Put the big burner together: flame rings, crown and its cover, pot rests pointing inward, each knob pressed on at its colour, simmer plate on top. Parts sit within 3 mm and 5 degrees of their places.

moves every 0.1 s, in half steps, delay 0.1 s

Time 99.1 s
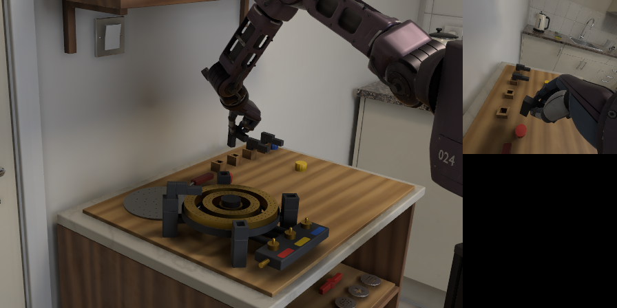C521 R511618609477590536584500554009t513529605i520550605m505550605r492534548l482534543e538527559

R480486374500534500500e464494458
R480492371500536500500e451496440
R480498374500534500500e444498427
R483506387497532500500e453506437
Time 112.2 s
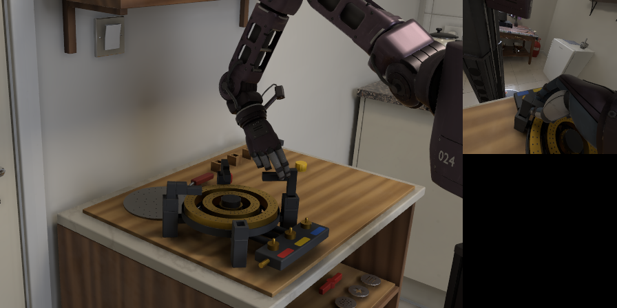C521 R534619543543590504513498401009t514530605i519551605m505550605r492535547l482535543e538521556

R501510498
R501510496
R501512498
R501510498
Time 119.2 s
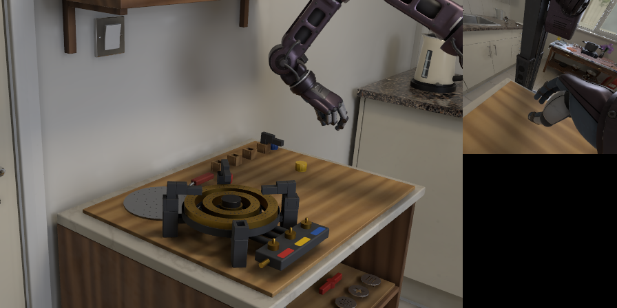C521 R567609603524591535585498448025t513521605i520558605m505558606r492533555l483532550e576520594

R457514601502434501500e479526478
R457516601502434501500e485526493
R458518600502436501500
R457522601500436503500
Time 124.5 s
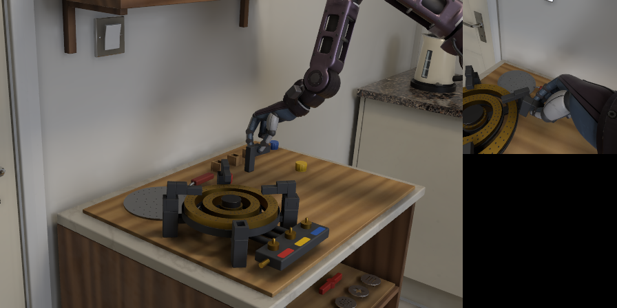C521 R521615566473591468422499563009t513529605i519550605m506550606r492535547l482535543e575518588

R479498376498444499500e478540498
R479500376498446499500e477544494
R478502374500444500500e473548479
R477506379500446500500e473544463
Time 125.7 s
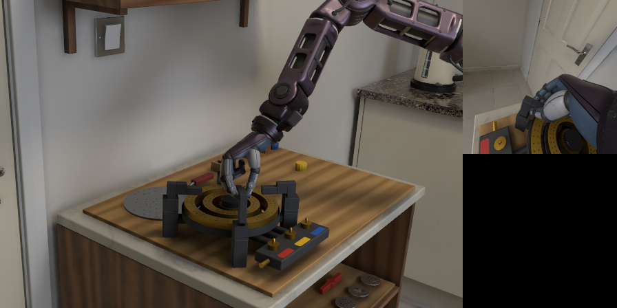C521 R512618513506591459401500487009t513529605i519550605m506550606r492535547l482535543e566534573

hold
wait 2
R503498503
R503496503
R503496503
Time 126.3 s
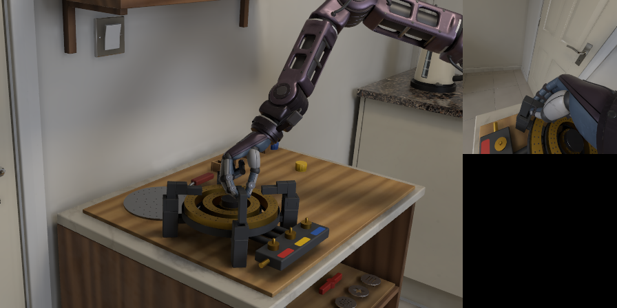C521 R512618513506591458401500487009t513529605i519550605m506550606r492535547l482535543e566534574

hold
hold
hold
R504498501503500503500
R504500501505500507500
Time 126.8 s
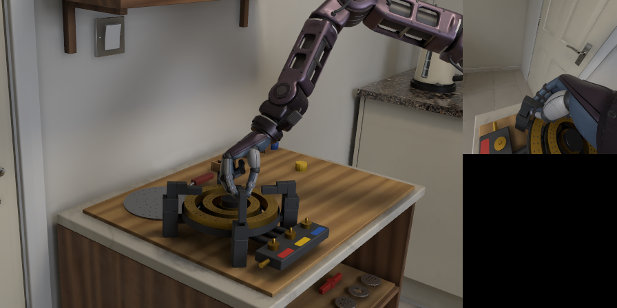C521 R512618513506591458401500487009t513529605i519550605m506550606r492535547l482535543e566534574

R503502500505500507500
R503506500t501522491i499491497m498488494r500501500
R503508500
R504510501
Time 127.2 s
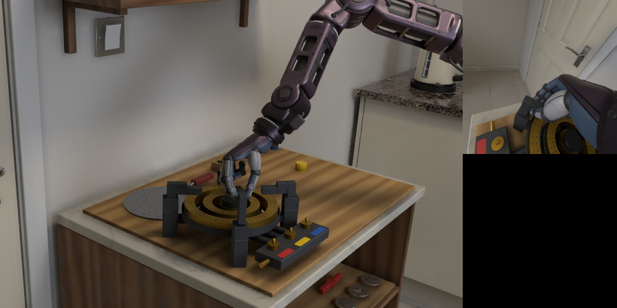C521 R512619513503592461401497487009t513529605i520550605m506550606r492536547l482535543e566535574

R503510503
R503510503
R503510500
R503510500
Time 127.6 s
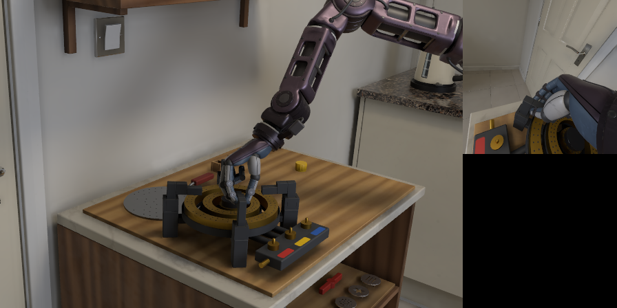C521 R512622514503592461401497487009t513529605i520551605m505550606r492536547l482535543e565537574

R503510500
R503510500
R503510500
R504510501t501514495i499494498m500492496
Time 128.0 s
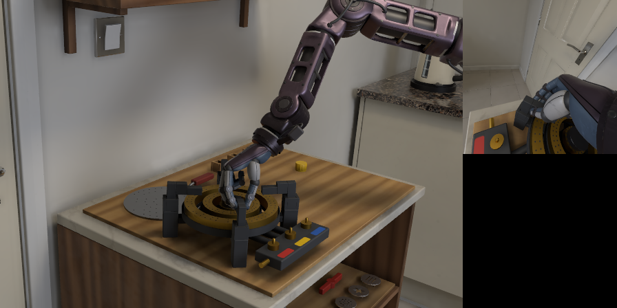C521 R512624513503592461401497487009t513529605i520551605m505550606r492536547l482535543e564540574

Rt500503499i500499499m500498499
Rt500498500i500502500m500501500
Rt500497500i500504500m500503500
R503498500t500494500i500506500m500506500r500500501l500500501
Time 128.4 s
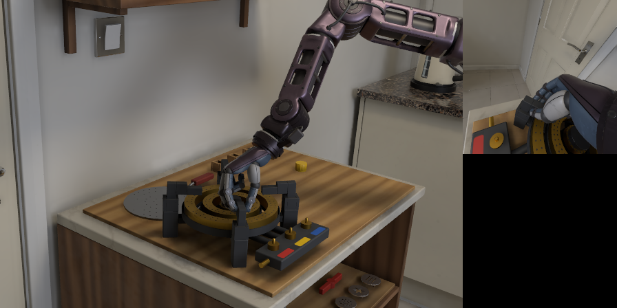C521 R512625514503592461401497487013t513527605i520552605m505552606r492536547l482535543e564541575

Rm500506499l500499502
Ri500502500m500503499r500498505l500499502
Rr500499503l501499505
Rt500500499i500499500m500499500r500497504l500500503
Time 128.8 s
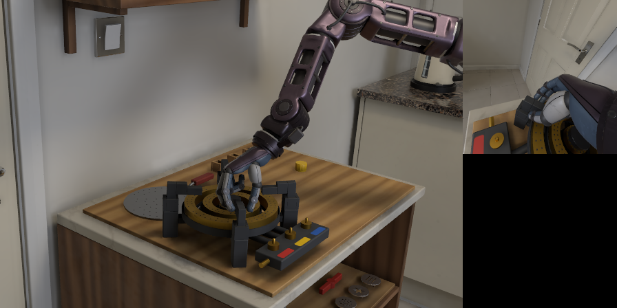C521 R512625514503592461401497487023t513522605i520557605m505557605r492535550l482534545e564541574

Rr500498503l500500502
Rl500500501
Rr500501503l501499503
hold
Rr500501501
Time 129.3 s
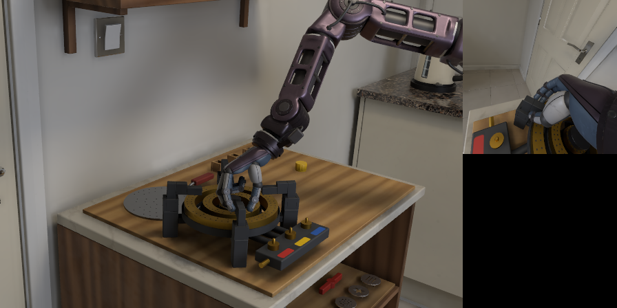C521 R512625514503592461401497487022t513522604i520556605m505556605r492533554l482533548e564541574

R503484500
R503466500t500497500i500503500m500503500
R508454512500502500500t500491500i500509500m500509500
R515454530500506500500
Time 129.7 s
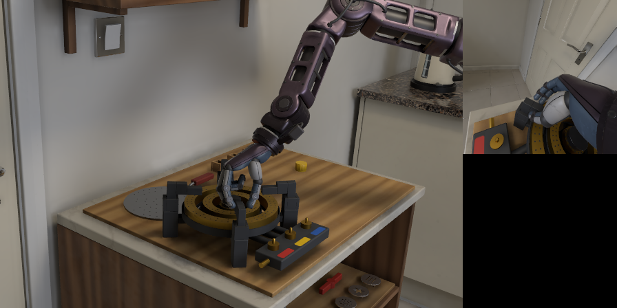C521 R512623514503592461401497487023t513522604i520557605m505557605r492534555l482533550e565539574

R524460563497508500500e519468566
R533470590497510500500e526480598
R540480609496514499500e535502628
R546490612496514499500
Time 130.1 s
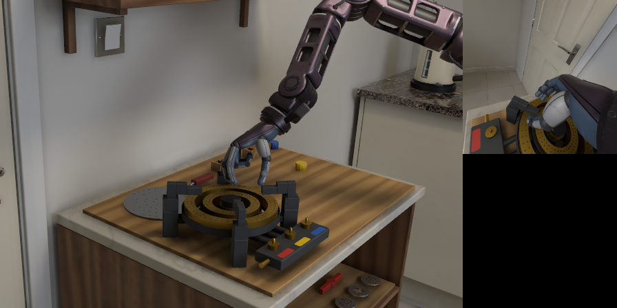C521 R515615522501591460400497491039t513514604i520565605m505565605r492534555l482533550e569532587

R549500611498512499500
R550506614498512499500
R547508617500514497500
R547512620501516498500e564490577
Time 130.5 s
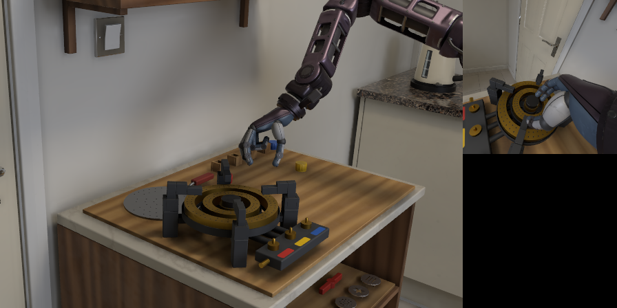C521 R525614547497590457400497501039t513513604i520565605m505565605r492534555l482533550e578533609

R546514622503514500500e572506583
R546518622503514500500e579520584
R546520619504514498500e584524578
R547524617505514497500e586526569
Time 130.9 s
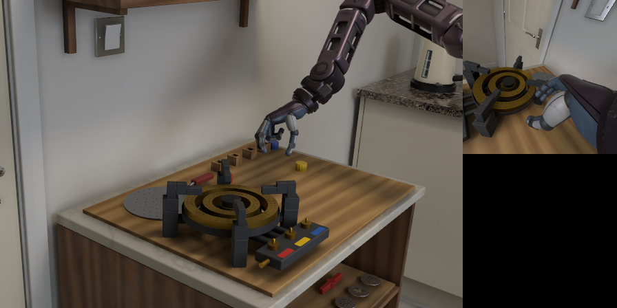C521 R534616571493590457401497511039t513513604i520565605m505565605r492534555l482533550e592533626

R545526616505514497500e585522558
R545528616508516496500e582522548
R544530615510516498500e584528542
R544532612511514496500e584532536
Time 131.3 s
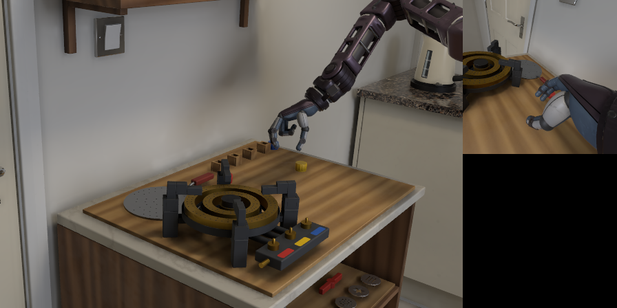C521 R542622595490592461402498521039t513513604i520565605m505565605r492534555l482533550e610538639

R542536611511514496500e573534528
R542538608511514496500e569536522
R538544602511514496500e554534515
R537546594511512496500e537528509
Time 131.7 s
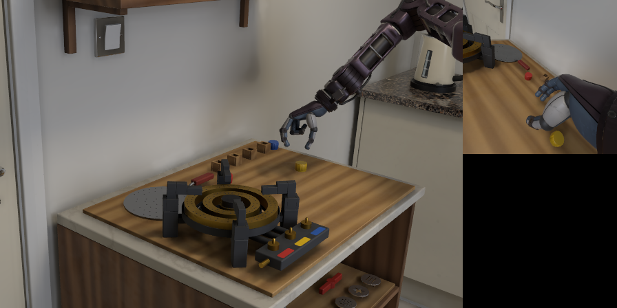C521 R551629619489594469405499531039t513513604i520565605m505565605r492534555l482533550e626545645

R528542577509510495500e522522505
R521534553508508496500e517524504
R510522529505506497500e513520503
R506510512e502512501
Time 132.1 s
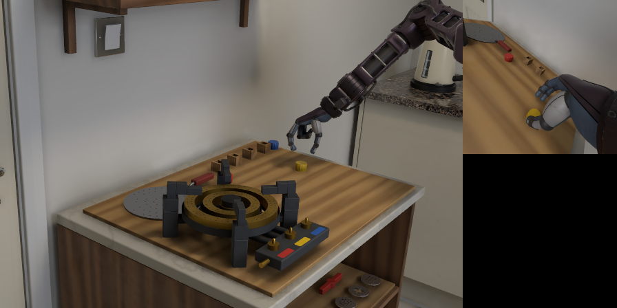C521 R557638635489596475407500537039t513513604i520565605m505565605r492534555l482533550e632551646

R502502501e497504500
Re500500500
hold
hold
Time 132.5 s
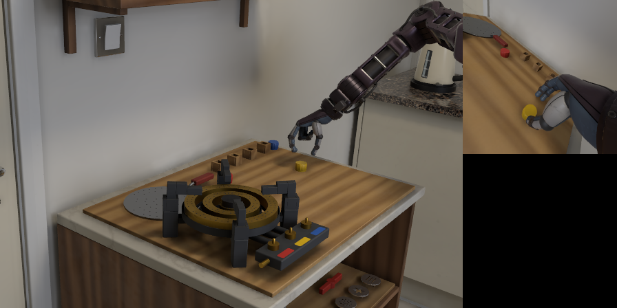C521 R558639637490597476408500538039t513513604i520565605m505565605r492534555l482533550e633553647

hold
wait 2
R499500494
R498500493
hold
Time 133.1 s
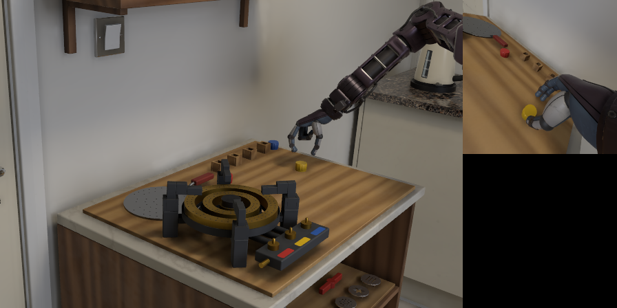C521 R557639637490597476408500538039t513513604i520565605m505565605r492534555l482533550e634553647

hold
hold
R500514497
R498528499
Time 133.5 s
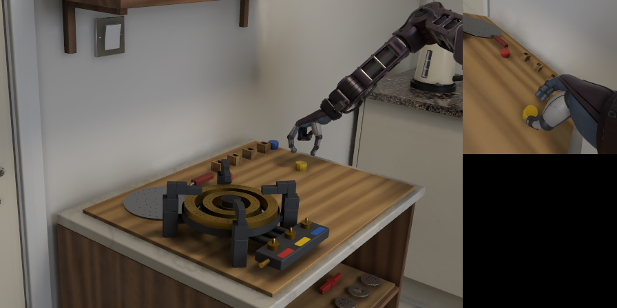C521 R557639637490597476408500538039t513513604i520565605m505565605r492534555l482533550e633553647

R496534499
R498534499t500505500i500495500m500495500
R500532497
R501526496i500495500m500495500
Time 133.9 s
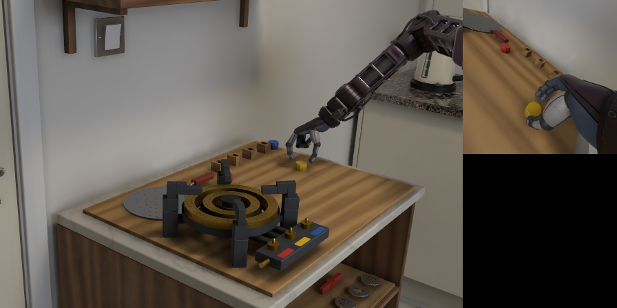C521 R557646637490597476408500538038t513514604i520564605m505564605r492534555l482533550e633559647

R501514498500500500500t500503500i500495500m500495500
R500506497t500503500i500495500m500495500
Rt500503500i500495500m500495500
Rt500499500i500495500m500501500
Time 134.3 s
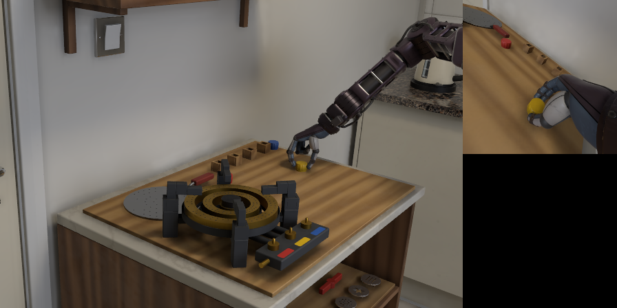C521 R557649637490596476408500538027t513518604i520557605m505558605r492534555l482533550e633563647

Rt500504499i499498499m500498499
Rt501513497i499496498m500494497r500500498l500500498
Rt501516496i499495498m500493497
R501488498t501513497m500494498r500500497
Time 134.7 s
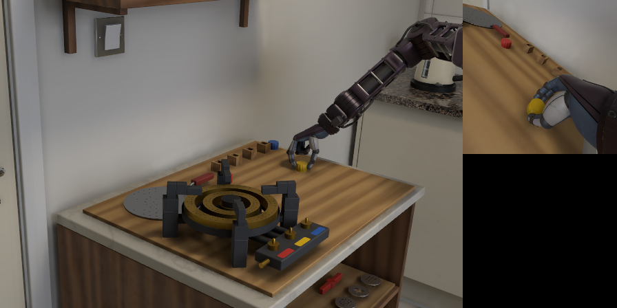C521 R556649637490597476408500538025t513519604i520556605m505557605r492534555l482533550e632563647

R501470498t501513497i499494499l501500498
R500454487500498500500t501514497r500500498
R497448469500494500500i499493498m499493498r500500498l501500498
R491444444500492500500r500500498l500500498
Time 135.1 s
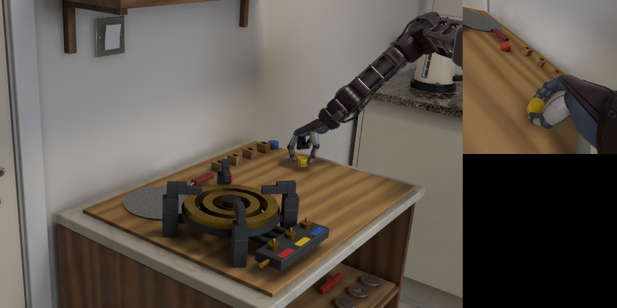C521 R557644636490597476408500538024t513520604i520556605m506557605r492534552l483533547e633558647

R487440420500490500500t500514497r500500498l500500498
R484436402500488500500t501516496i499493498m500492497r499500498l500500498
R484438392500486500500t501518495i499492498r499501498
R483442387500484500500t501519495i499491498m500491497l500501499
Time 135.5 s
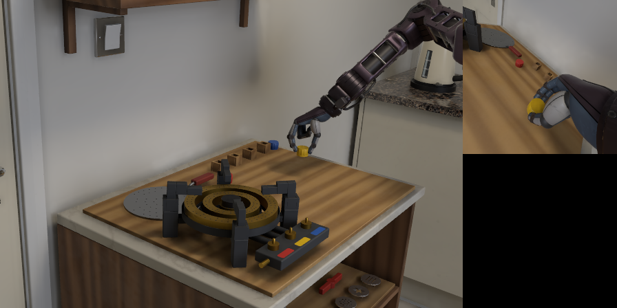C521 R554633622492597476405500532024t513520604i520555605m505556605r492533550l483533545e630550646

R482446385500484500500r500501499
R481450383499486502500r500501499l500501499
R483456381499486502500
R481460380500486500500e430510482
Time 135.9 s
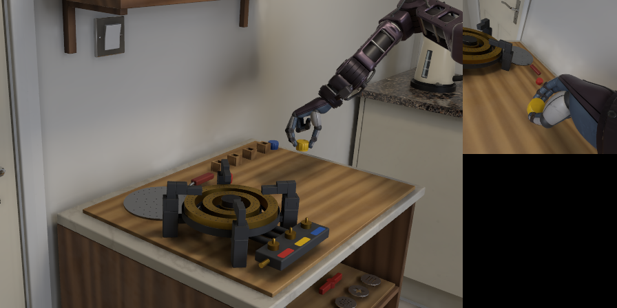C521 R551621600494597475402500522023t513520604i520555605m505556605r492534548l482534544e621546644

R482464378500486500500e420514475
R481468377500486500500e412522463
R481474377500486500500
R480480374500486500500
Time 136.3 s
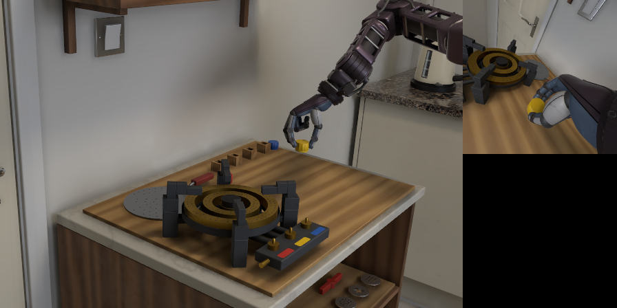C521 R547614576497597475401500512023t513520604i520555605m505556605r492535548l482534543e606549639

R480488374500486500500
R482498373500486500500
R482508373499486502500
R481522377499486502500
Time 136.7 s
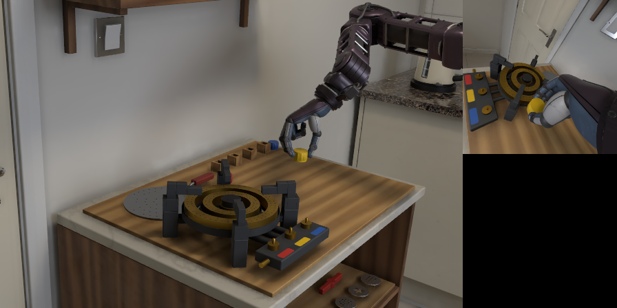C521 R543612551500597475400500503023t513520604i520555605m505556605r492535548l482534543e586554625

R483538381500486500500
R485554393500486500500
R487566410499486502500e458530418
R491568434499488502500
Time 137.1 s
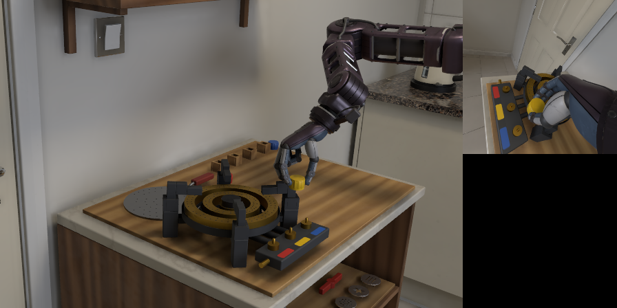C521 R540619527502597475400500493023t513520604i520555605m505556605r492535548l482534543e572561606

R494554459499492502500
R499536482500496500500
R501518493
R501506498
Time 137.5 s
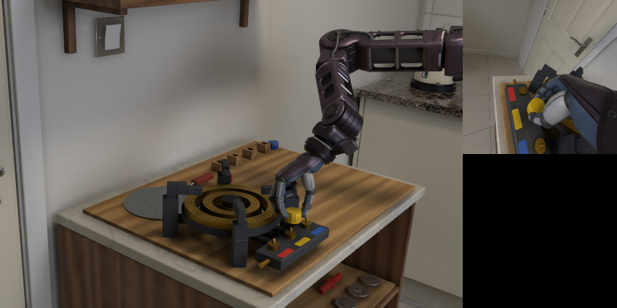C521 R538630517504597475401500487023t513520604i520555605m505556605r492535548l482534543e567566596

hold
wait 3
R503498503
hold
hold
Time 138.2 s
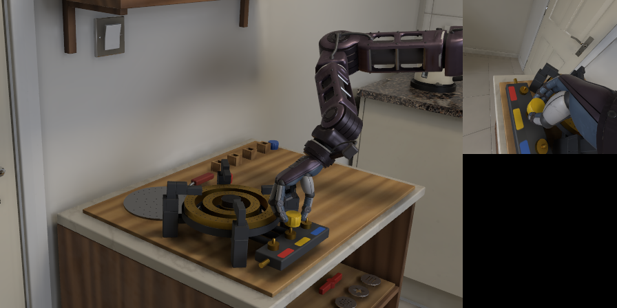C521 R538631517504597475401500487023t513520604i520555605m505556605r492535548l482534543e567566595

hold
R503500500
R503504500
R501508498502500501500
R500510500504500501500
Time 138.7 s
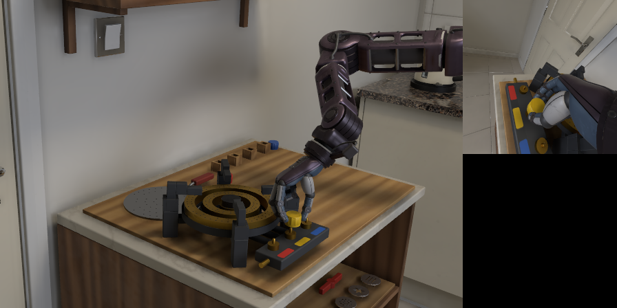C521 R538631517504597475401500487023t513520604i520555605m505556605r492535548l482534543e567566596

R498512499504500501500
R501512498
R501510498
R503510500
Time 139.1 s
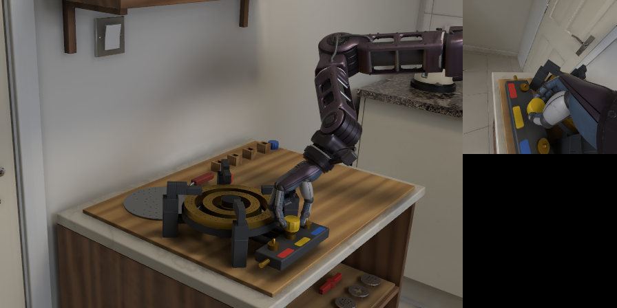C521 R538634517503597477401500487023t513520604i520555605m505556605r492535548l482534543e567567594

R503510500t501511497i499495498m500495498
Rt500501500i500499500m500499500
Rt500498500i500502500m500502500
Rt500496500i500504500m500504500
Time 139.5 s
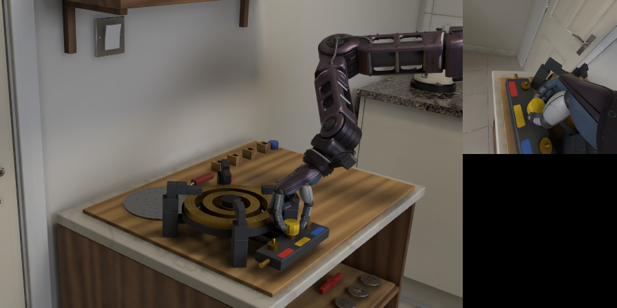C521 R538635517503597477401500487025t513519604i521557605m505557605r492535548l482534543e567568594

Rt500495500i500507500m500506500r500500502l500500501
Rl500499503
Rt500499500r500499505
Ri499501500r500499503l500499505
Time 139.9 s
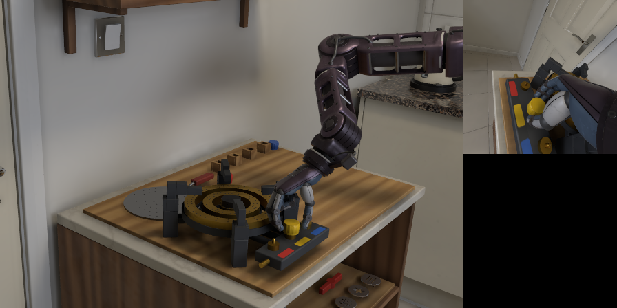C521 R538636517503597477401500487036t513515604i521563605m505563605r492535549l482533545e567568594

hold
Rr500500502
hold
Rr500500502l501500501
Rr500500502
R501498498
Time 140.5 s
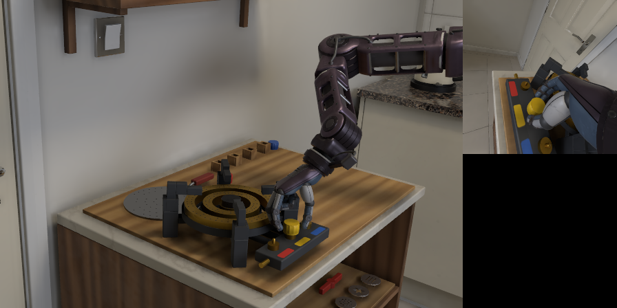C521 R538636517503597477401500487036t513515604i520564605m505564606r492534554l482533550e567568594

R501488498
R501476498
R503472500
R503476500502498501500t500504500i500495500m500495500
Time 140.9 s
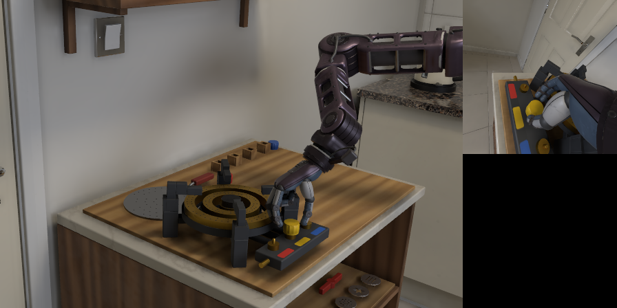C521 R538633517503597477401500487036t513515604i520564605m505564606r492534555l482533550e567567594

R503486497512500502500t500512500i500488500m500487500
R502494494523500503500i500488500
R503498493527500504500t500510500i500494499m500494499
R501498493529500505500t500503500i500495499m500495499
